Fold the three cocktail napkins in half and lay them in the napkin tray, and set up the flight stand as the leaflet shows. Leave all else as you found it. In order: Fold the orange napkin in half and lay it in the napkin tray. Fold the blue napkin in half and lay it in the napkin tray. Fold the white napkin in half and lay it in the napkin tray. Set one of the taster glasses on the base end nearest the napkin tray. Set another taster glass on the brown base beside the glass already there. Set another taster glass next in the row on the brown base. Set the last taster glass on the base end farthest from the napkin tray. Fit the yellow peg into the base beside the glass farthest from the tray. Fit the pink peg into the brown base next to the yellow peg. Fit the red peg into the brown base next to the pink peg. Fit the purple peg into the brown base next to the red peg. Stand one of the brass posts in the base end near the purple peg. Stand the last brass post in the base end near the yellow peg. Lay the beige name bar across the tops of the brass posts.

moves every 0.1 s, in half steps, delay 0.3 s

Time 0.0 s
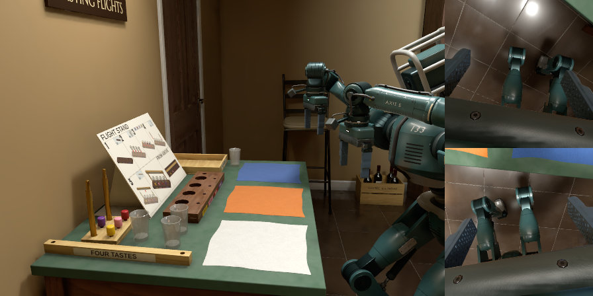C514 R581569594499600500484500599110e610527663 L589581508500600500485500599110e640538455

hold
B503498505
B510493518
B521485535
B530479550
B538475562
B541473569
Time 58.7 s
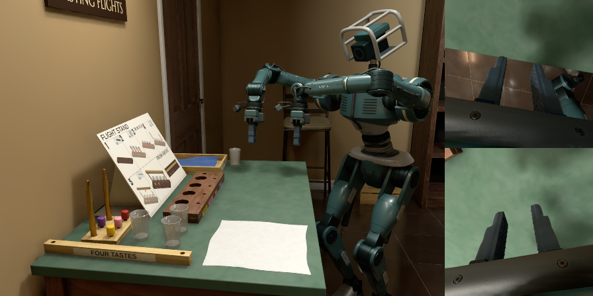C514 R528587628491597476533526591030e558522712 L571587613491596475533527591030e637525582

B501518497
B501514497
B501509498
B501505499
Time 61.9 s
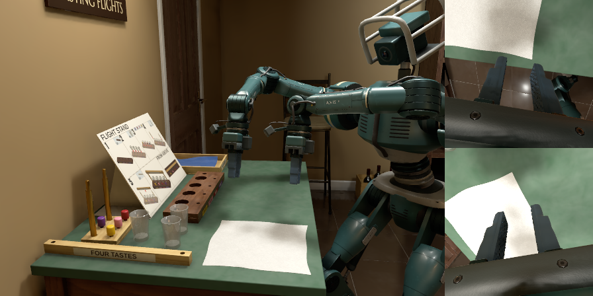C514 R504587518490597476537526589030e536522601 L546587501490596476537527589030e610525468

B535529498
B532527498
B528524499
B525522499
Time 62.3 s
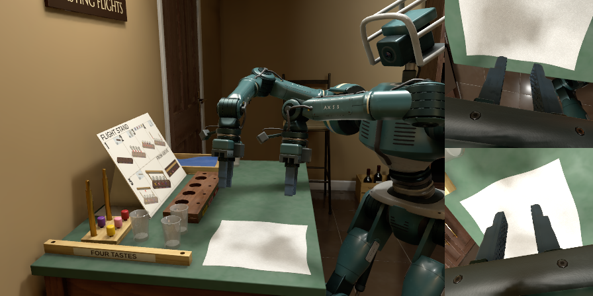C514 R497587498490597476537526589030e530522581 L539587480490596476537527589030e603525447

B521519499
B518515499
B514512499
B511509499
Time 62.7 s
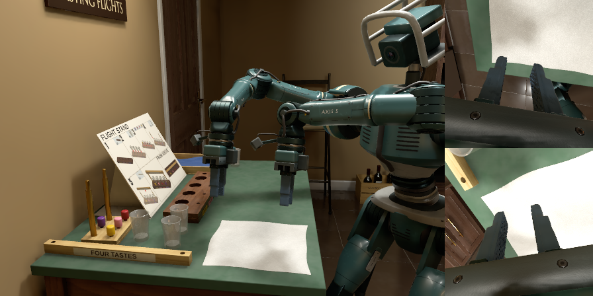C514 R491587482490597476538526589030e524522563 L534587463489596476538527589030e597525429

B506505500
hold
hold
hold
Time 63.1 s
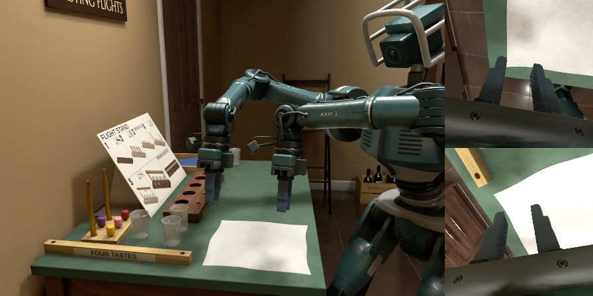C514 R489587475490597476538526589030e523522557 L531587457489596476538526589030e594525424

hold
R500502500503498499505 L501502503503498499505
R506508509509492496500 L511508521509492496500
R513516517518484495511 L521516542518484495509
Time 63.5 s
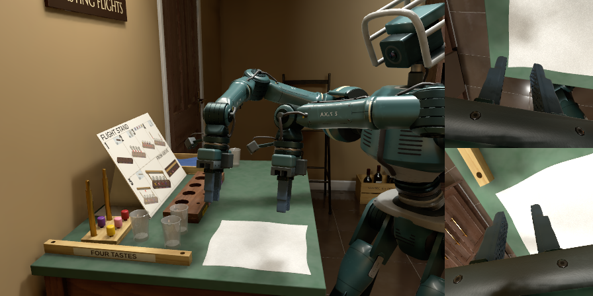C514 R489587475490597476538526589030e523522557 L531587457489596476538527589030e595525424

R515520521521480492500 L526522552523480493500
R515520521523480493505 L528522553524480492506
R515520521523480493500 L526520552524480492500
R515520521521480492500 L525518551523482493500
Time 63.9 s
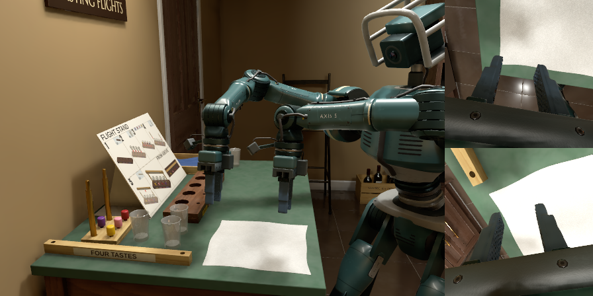C514 R490589477493598482533519592041e522522556 L533589461493598481533520592040e594527424

R509512515515488495500 L515512533515488495500
R504504505506496499500
hold
hold
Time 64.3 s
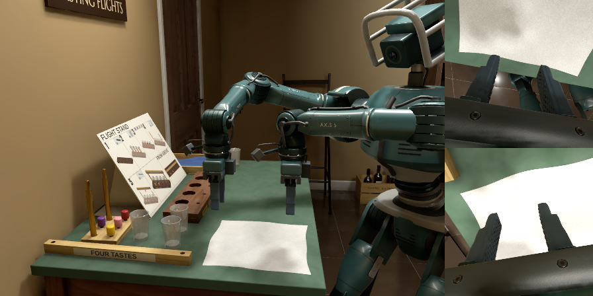C514 R493593481499600497520503598046e522524551 L539593472499600498520502598046e593532423

R502526501 L504526498e502504497
R505552503 L507552497
R507566504 L508566498
R508564503 L507564500
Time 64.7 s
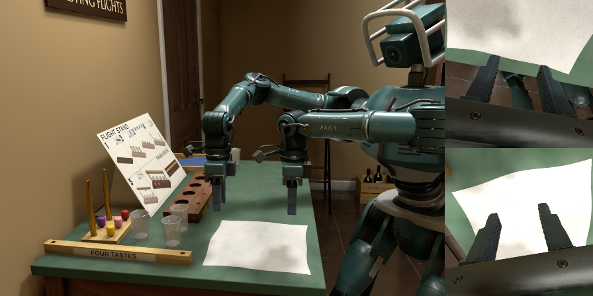C514 R494594482500600500518500598046e523524550 L539594473500600500518500598046e593533423

R508564503 L507562500
R506562501e496520491 L507560497
R503550502e498514492 L504550498
R502536501e498516496 L501536498
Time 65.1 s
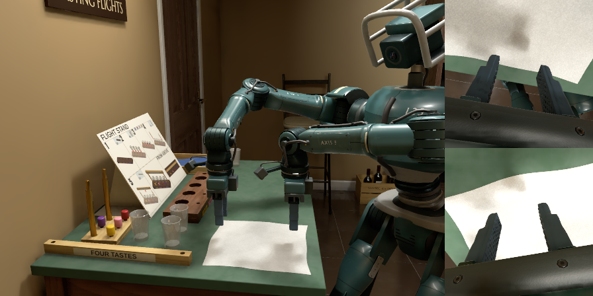C514 R495606482500600500518500598046e521529550 L541606473500600500518500598046e593538422

R502520501 L500518500
L500508500
hold
hold
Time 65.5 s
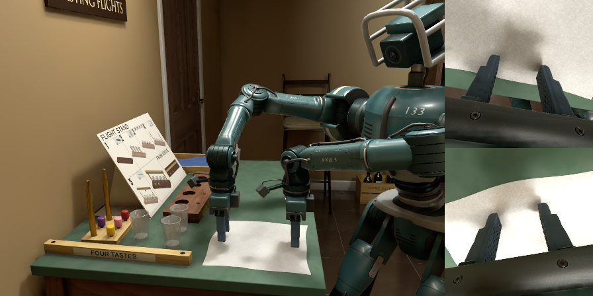C514 R496616483500600500518500598046e520533549 L542616473500600500518500598046e592543421

hold
R500502500 L500502500
R500506500 L500504500
R500508500 L500506500
R500508500 L500506500
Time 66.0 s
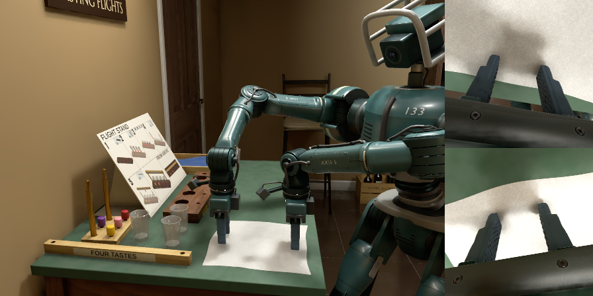C514 R496617483500600500518500598046e520534549 L542617473500600500518500598046e592544421

R500506500 L500508500
R500506500 L500508500
R500506500 L500506500
R500508500 L500508500
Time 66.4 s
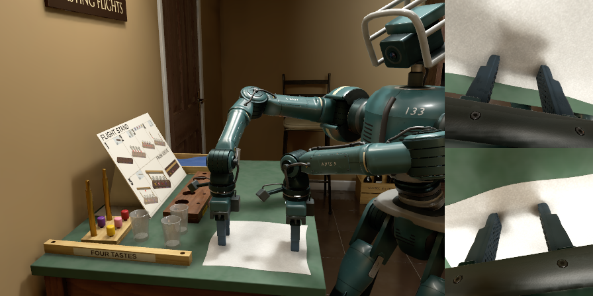C514 R496619483500600500518500598046e520535549 L542618473500600500518500598046e592544421

hold
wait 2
R500508500500500500493 L500508500500500500492
L500506500
hold
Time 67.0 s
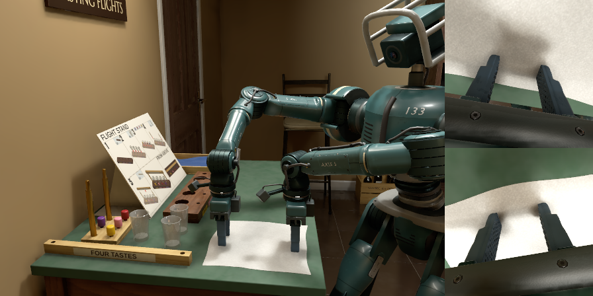C514 R496619483500600500518500598046e520535549 L542619473500600500518500598046e592545422

R500506500
R500506500501500498493 L498506499500500500494
hold
R499508502 L500506500
